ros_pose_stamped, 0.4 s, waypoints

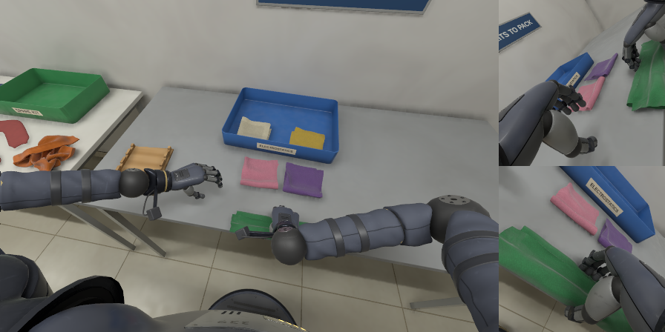R 369 -28 18, 1 0 -100, 100 2 1, 63, tips 15 8 125, 21 86 125, 4 86 126, -13 82 122, -28 82 109. L 434 196 82, 22 -35 -91, -56 72 -41, 52, tips 15 -13 124, 21 -80 125, 4 -80 125, -13 -81 122, -28 -83 109. Base. Head 10 52. Camera 124 13 640, 60 11 -79, 17 -98 0
right_pose: {position: {x: 0.3691, y: -0.0281, z: 0.0176}, orientation: {x: 0.701, y: 0.713, z: 0.004, w: 0.006}}
right_gripper: {position: 0.0632}
right_thumb: {thumb_x: 0.0153, thumb_y: 0.0076, thumb_z: 0.1247}
right_index: {index_x: 0.0212, index_y: 0.0860, index_z: 0.1253}
right_middle: {middle_x: 0.0041, middle_y: 0.0855, middle_z: 0.1255}
right_ring: {ring_x: -0.0128, ring_y: 0.0815, ring_z: 0.1218}
right_little: {little_x: -0.0278, little_y: 0.0825, little_z: 0.1088}
left_pose: {position: {x: 0.4344, y: 0.1961, z: 0.0824}, orientation: {x: -0.312, y: 0.927, z: -0.204, w: 0.051}}
left_gripper: {position: 0.0522}
left_thumb: {thumb_x: 0.0146, thumb_y: -0.0129, thumb_z: 0.1243}
left_index: {index_x: 0.0214, index_y: -0.0801, index_z: 0.1252}
left_middle: {middle_x: 0.0044, middle_y: -0.0801, middle_z: 0.1248}
left_ring: {ring_x: -0.0126, ring_y: -0.0812, ring_z: 0.1216}
left_little: {little_x: -0.0279, little_y: -0.0833, little_z: 0.1094}
base: {forward: 0.0000, left: 0.0000, turn_left: 0.000}
head: {pan: 0.175, tilt: 0.909}

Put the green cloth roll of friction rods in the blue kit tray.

right_pose: {position: {x: 0.3693, y: -0.0289, z: 0.0175}, orientation: {x: 0.701, y: 0.713, z: 0.004, w: 0.005}}
right_gripper: {position: 0.0614}
right_thumb: {thumb_x: 0.0153, thumb_y: 0.0090, thumb_z: 0.1247}
right_index: {index_x: 0.0213, index_y: 0.0846, index_z: 0.1254}
right_middle: {middle_x: 0.0041, middle_y: 0.0853, middle_z: 0.1255}
right_ring: {ring_x: -0.0127, ring_y: 0.0812, ring_z: 0.1218}
right_little: {little_x: -0.0277, little_y: 0.0823, little_z: 0.1088}
left_pose: {position: {x: 0.4229, y: 0.1903, z: 0.0851}, orientation: {x: -0.351, y: 0.910, z: -0.211, w: 0.056}}
left_gripper: {position: 0.0534}
left_thumb: {thumb_x: 0.0147, thumb_y: -0.0131, thumb_z: 0.1243}
left_index: {index_x: 0.0214, index_y: -0.0811, index_z: 0.1251}
left_middle: {middle_x: 0.0045, middle_y: -0.0802, middle_z: 0.1248}
left_ring: {ring_x: -0.0126, ring_y: -0.0818, ring_z: 0.1216}
left_little: {little_x: -0.0279, little_y: -0.0839, little_z: 0.1094}
base: {forward: 0.0001, left: 0.0000, turn_left: 0.000}
head: {pan: 0.177, tilt: 0.909}
